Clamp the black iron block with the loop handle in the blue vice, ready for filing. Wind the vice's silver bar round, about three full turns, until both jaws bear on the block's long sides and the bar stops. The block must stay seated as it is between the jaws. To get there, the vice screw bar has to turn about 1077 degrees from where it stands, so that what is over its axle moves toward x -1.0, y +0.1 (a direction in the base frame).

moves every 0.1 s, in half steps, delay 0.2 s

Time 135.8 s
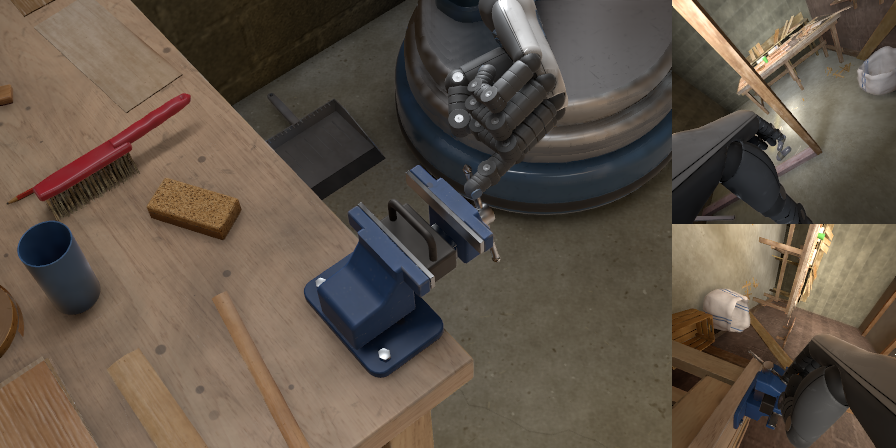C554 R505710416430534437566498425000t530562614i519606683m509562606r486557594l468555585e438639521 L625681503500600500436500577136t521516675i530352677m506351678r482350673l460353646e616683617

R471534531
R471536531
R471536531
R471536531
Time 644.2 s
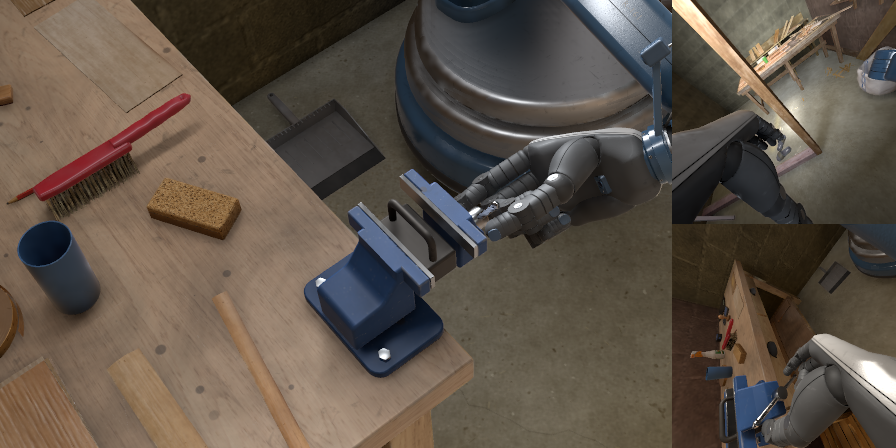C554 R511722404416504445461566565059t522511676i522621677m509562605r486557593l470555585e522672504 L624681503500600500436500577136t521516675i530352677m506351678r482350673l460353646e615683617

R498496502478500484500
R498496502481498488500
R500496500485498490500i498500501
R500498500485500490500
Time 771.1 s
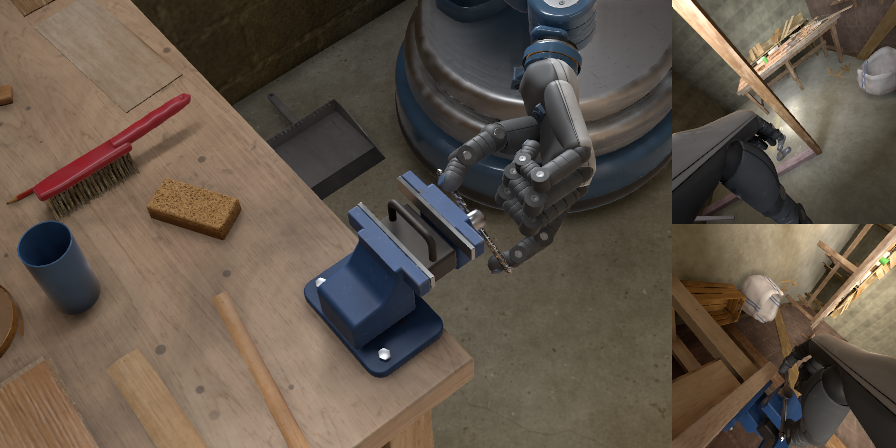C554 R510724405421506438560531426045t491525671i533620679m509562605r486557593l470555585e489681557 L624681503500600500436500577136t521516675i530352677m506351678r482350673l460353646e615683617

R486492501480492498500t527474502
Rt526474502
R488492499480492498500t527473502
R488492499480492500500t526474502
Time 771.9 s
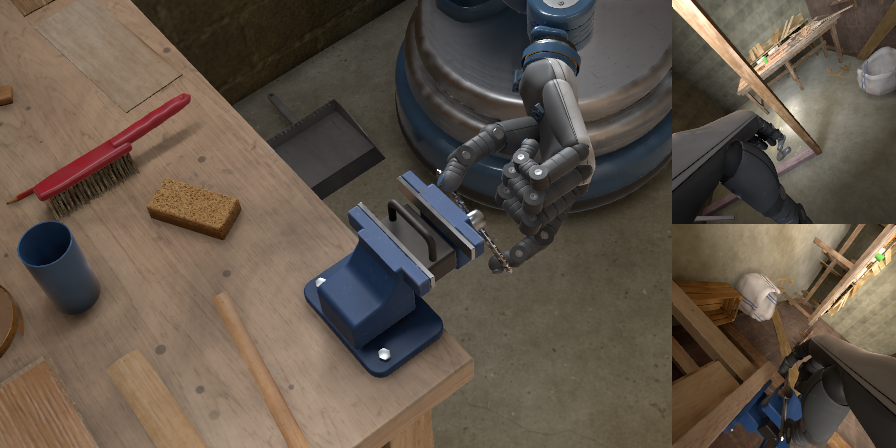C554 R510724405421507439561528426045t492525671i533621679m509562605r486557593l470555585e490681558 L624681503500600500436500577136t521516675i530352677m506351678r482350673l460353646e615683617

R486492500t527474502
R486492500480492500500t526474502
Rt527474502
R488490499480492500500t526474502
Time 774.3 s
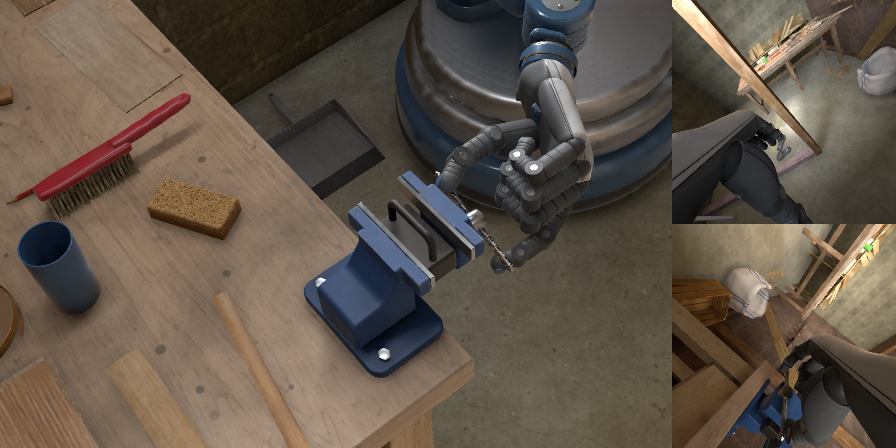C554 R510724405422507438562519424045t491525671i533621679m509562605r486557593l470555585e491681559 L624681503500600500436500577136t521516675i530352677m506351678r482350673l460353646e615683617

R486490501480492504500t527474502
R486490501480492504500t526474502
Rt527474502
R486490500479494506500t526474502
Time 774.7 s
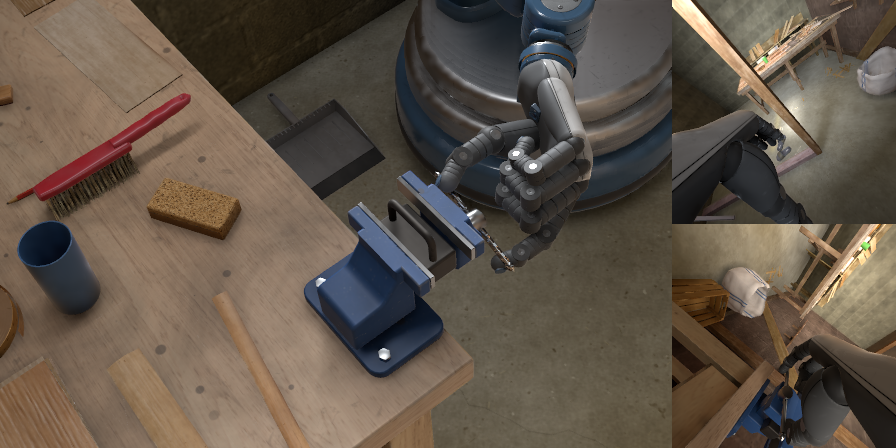C554 R510724405422508438562517423045t491525671i533621679m509562605r486557593l470555585e491681560 L624681503500600500436500577136t521516675i530352677m506351678r482350673l460353646e615683617

Rt527474502
R486490501481494506500t526474502
R486490501481494506500t527474502
R486492501481494506500t526474502
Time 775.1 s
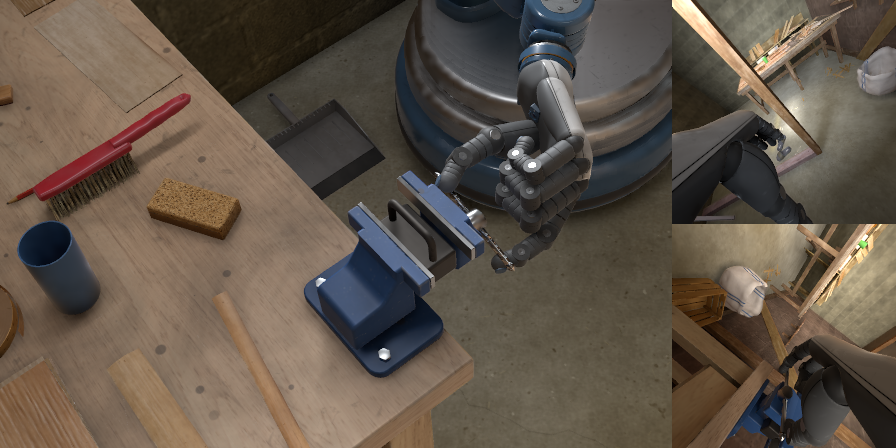C554 R510724405422508438562515423045t492525671i533620679m509562605r486557593l470555585e491681560 L624681503500600500436500577136t521516675i530352677m506351678r482350673l460353646e615683617

R486490501481494506500t527474502
R486490501481494506500t526474502
R486492501479494506500t527474502
Rt526474502
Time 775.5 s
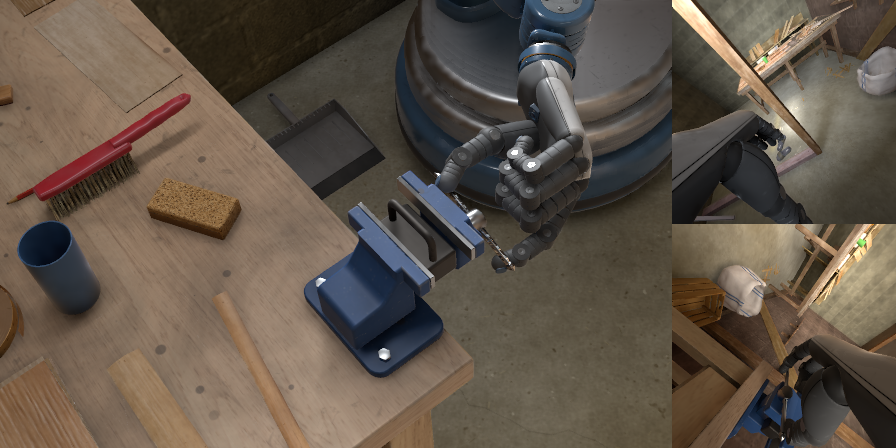C554 R510724405422508438562513423045t492525671i533621679m509562605r486557593l470555585e491681560 L624681503500600500436500577136t521516675i530352677m506351678r482350673l460353646e615683617

R486490501481494506500t527474502
R486490501481494506500t526474502
R486490501479494506500t527474502
Rt526474502
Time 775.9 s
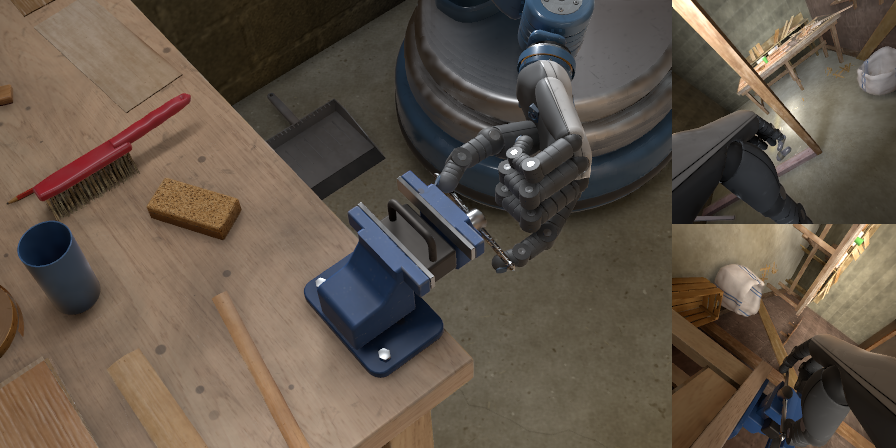C554 R510724405422508438562512423045t491525671i533620679m509562605r486557593l470555585e491681560 L624681503500600500436500577136t521516675i530352677m506351678r482350673l460353646e615683617

R486492501481494506500t527474502
Rt526474502
R486492501479494508500t527474502
R484492502479494508500t526474502
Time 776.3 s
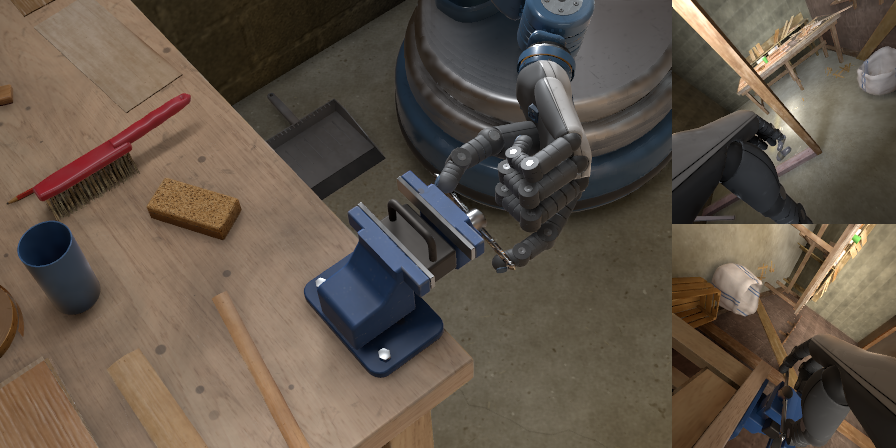C554 R510724405422508438562509422045t491525671i533620679m509562605r486557593l470555585e491681560 L624681503500600500436500577136t521516675i530352677m506351678r482350673l460353646e615683617

Rt527474502
R486490501481494508500t526474502
R486492501479494508500t527474502
Rt526474502
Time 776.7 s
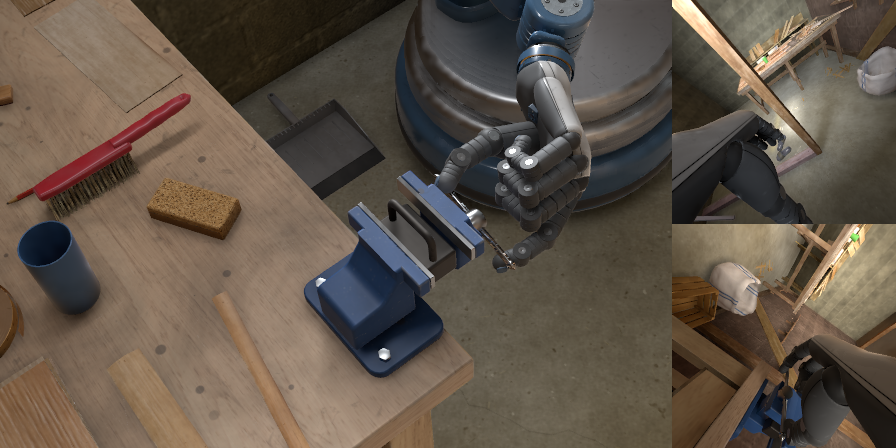C554 R510724405422508438563508422045t491525671i533620679m509562605r486557593l470555585e491681560 L624681503500600500436500577136t521516675i530352677m506351678r482350673l460353646e615683617

R484492502479494508500t527474502i465533488
Rt526474502
R486490501479494508500t527474502
Rt526474502
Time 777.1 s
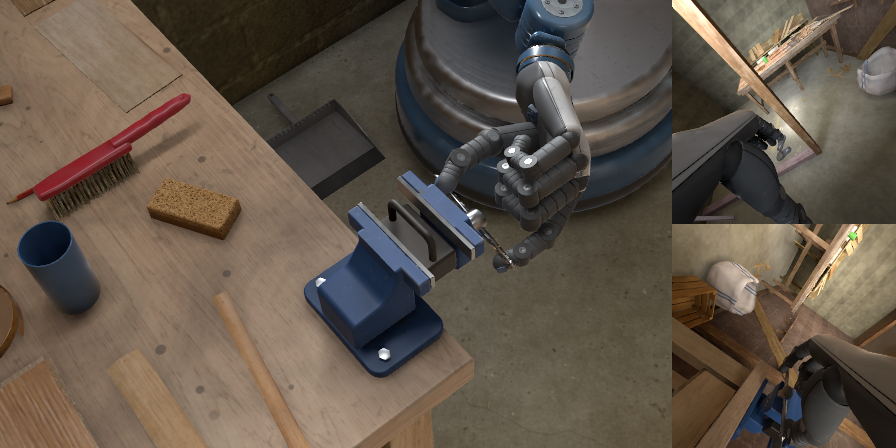C554 R510724405422508438563506422045t491525671i533620679m509562605r486557593l470555585e491681560 L624681503500600500436500577136t521516675i530352677m506351678r482350673l460353646e615683617

R486492501479494508500t527474502
Rt526474502
R484490502479496506500t527474502
Rt526474502
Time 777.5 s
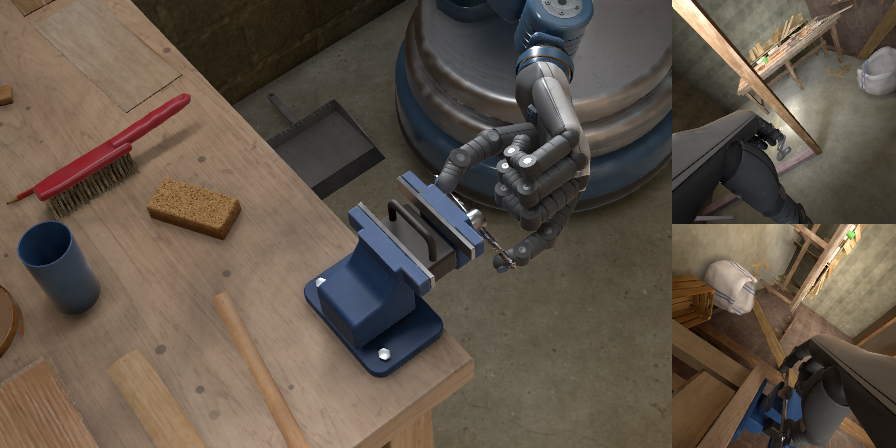C554 R510724405422508438563505422045t491525671i533620679m509562605r486557593l470555585e491681559 L624681503500600500436500577136t521516675i530352677m506351678r482350673l460353646e615683617

R484492502479494508500t527474502
R486492501479494508500t526474502
R486492501479496508500t527474502i466532488
R486492501479496506500t526474502
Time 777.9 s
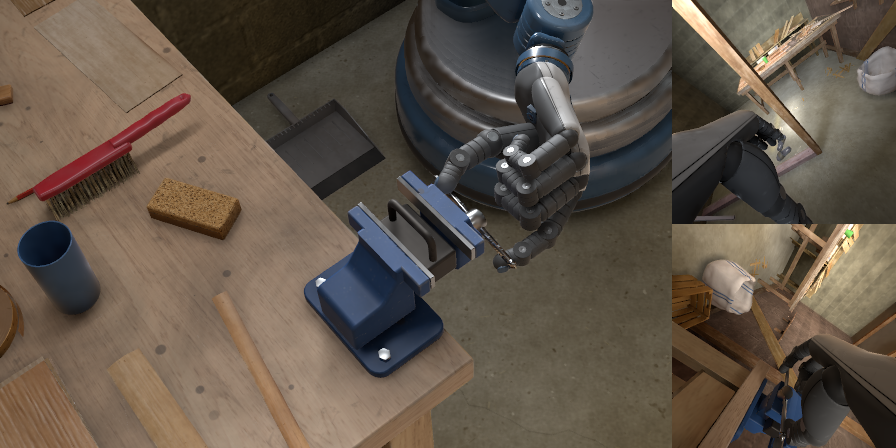C554 R510724405422508438563503422045t491525671i533621679m509562605r486557593l470555585e491681559 L624681503500600500436500577136t521516675i530352677m506351678r482350673l460353646e615683617

Rt527474502
R486492501479496506500t526474502
R484492502479496506500t527474502
R486492501479496506500t526474502
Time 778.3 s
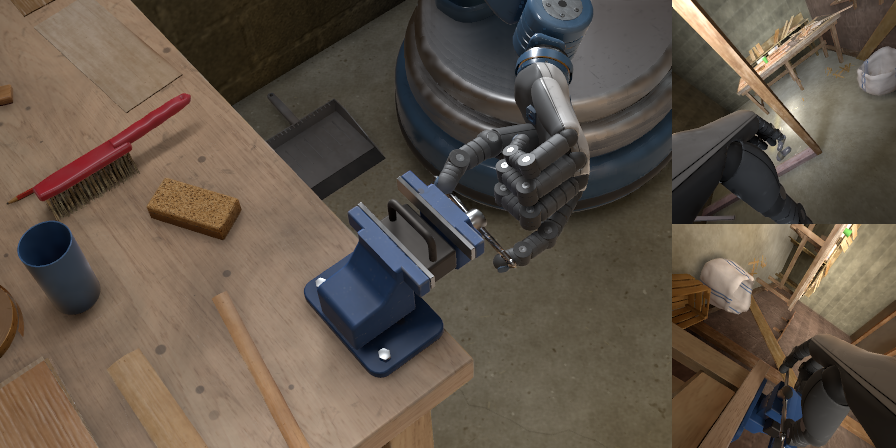C554 R510724405422508437563502422045t491525671i533621679m509562605r486557593l470555585e490681559 L624681503500600500436500577136t521516675i530352677m506351678r482350673l460353646e615683617

R486492501478496504500t527473502
R486492501478496504500t526474502
R486490501478496504500t527474502i466531488
Rt526474502
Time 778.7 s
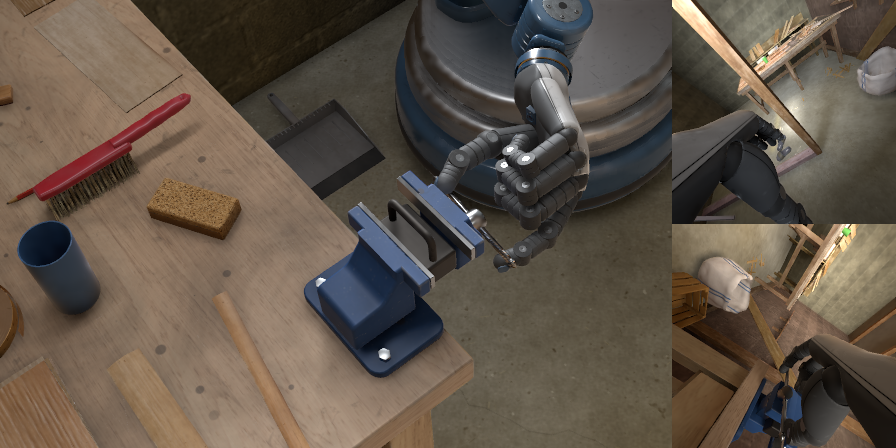C554 R510724405422507437563501422045t491525671i533621679m509562605r486557593l470555585e490681559 L624681503500600500436500577136t521516675i530352677m506351678r482350673l460353646e615683617

R486492501478496504500t527473502
Rt526474502
R486492501476496505500t527474502
Rt526474502
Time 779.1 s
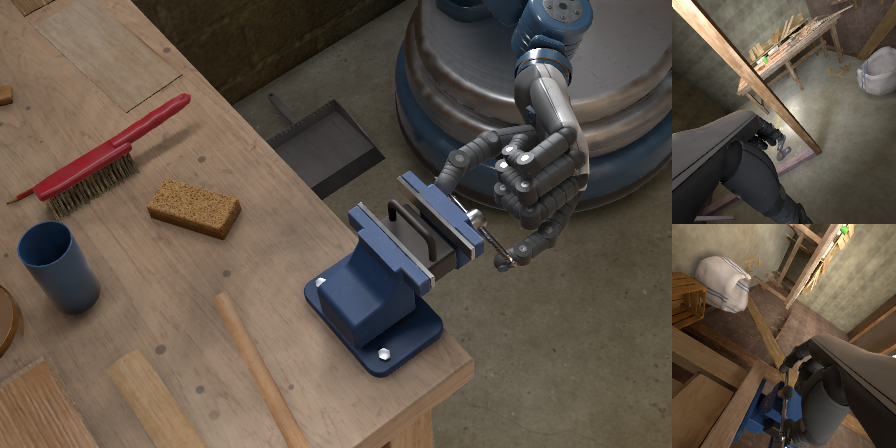C554 R510724405422507437563499422045t491525671i533621679m509562605r486557593l470555585e490681559 L624681503500600500436500577136t521516675i530352677m506351678r482350673l460353646e615683617

Rt527474502
Rt526474502
Rt527474502
Rt526474502
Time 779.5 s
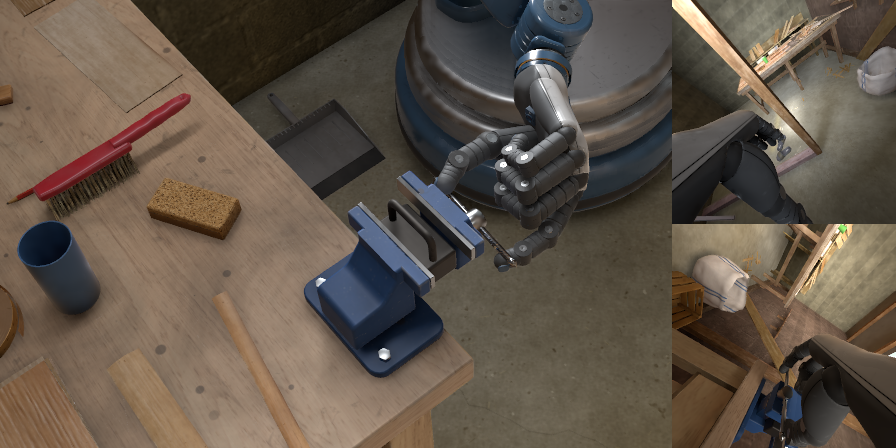C554 R510724405423507437563498422045t492525671i533621679m509562605r486557593l470555585e490681559 L624681503500600500436500577136t521516675i530352677m506351678r482350673l460353646e615683617

Rt527474502
Rt526474502
R486490501478496502500t527474502
Rt525474501
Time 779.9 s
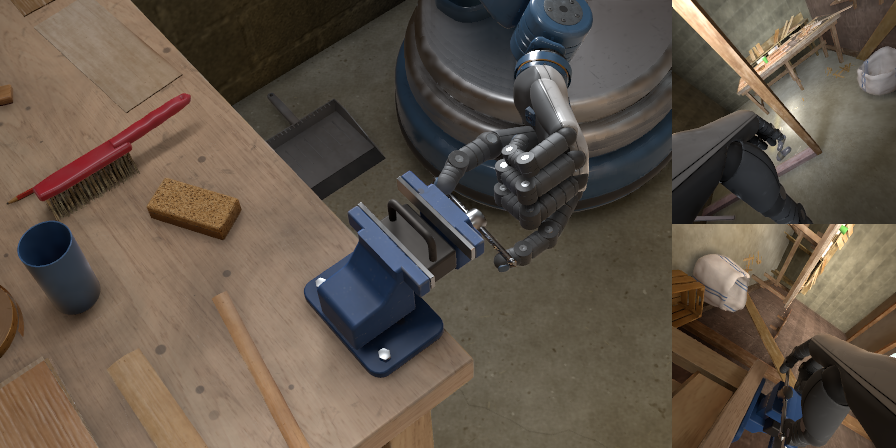C554 R510724405423506437563499422045t492525671i532621679m509562605r486557593l470555585e490681558 L624681503500600500436500577136t521516675i530352677m506351678r482350673l460353646e615683617

R486490501478496500500t527474502
Rt526474502
R486490501478498500500t527474502
Rt526474502
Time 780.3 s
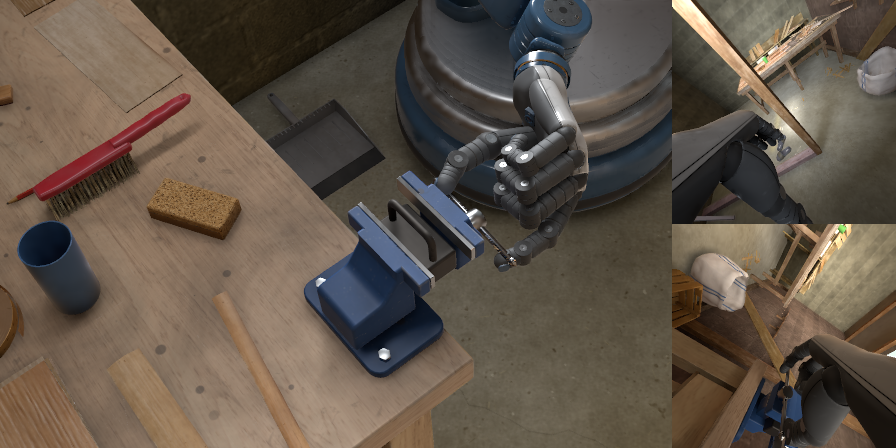C554 R510724405423506437563497422045t492525671i532621679m509562605r486557593l470555585e489680558 L624681503500600500436500577136t521516675i530352677m506351678r482350673l460353646e615683617

R486490501476496503500t527474502
Rt526474502
R486490501476498503500t527474502
Rt526474502
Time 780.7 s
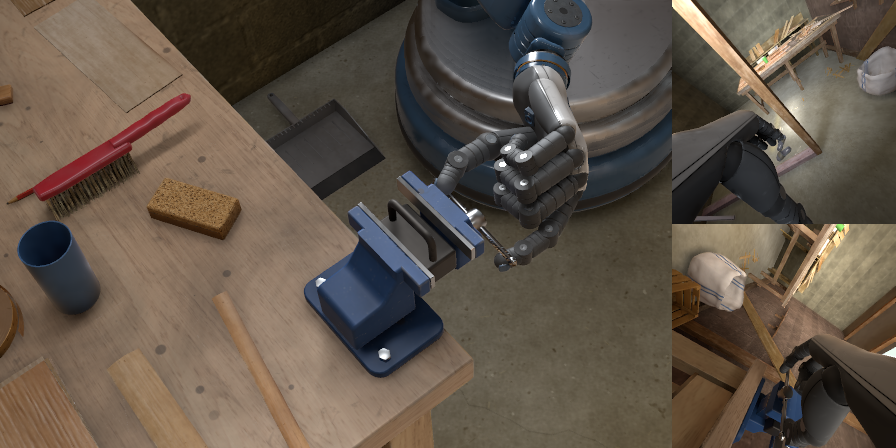C554 R510724405423506437563495423045t492525671i532621679m509562605r486557593l470555585e489680558 L624681503500600500436500577136t521516675i530352677m506351678r482350673l460353646e615683617

R486490501476496503500t527474502
R486490501476498501500t526474502
Rt527474502
Rt526474502
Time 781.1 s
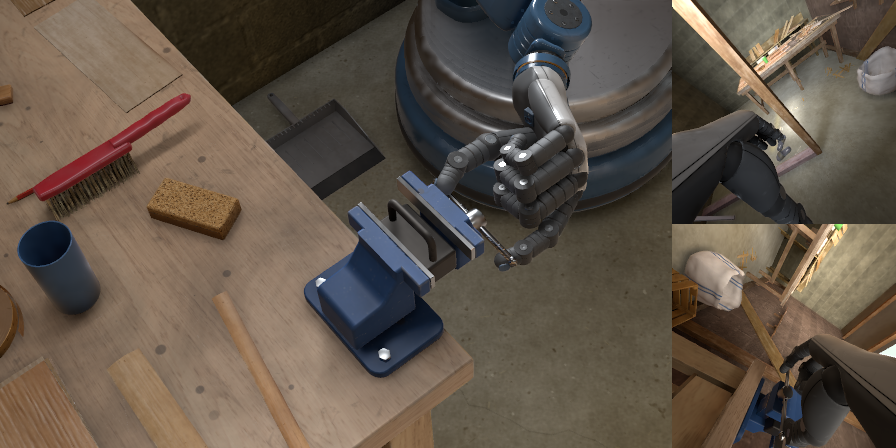C554 R510724405423505437563494423045t492525671i532621679m509562605r486557593l470555585e489680558 L624681503500600500436500577136t521516675i530352677m506351678r482350673l460353646e615683617

R486490501476498503500t527474502
R486490501476498501500t526474502
R486490501476498501500t527474502i467530489
R486490501476498501500t526474502
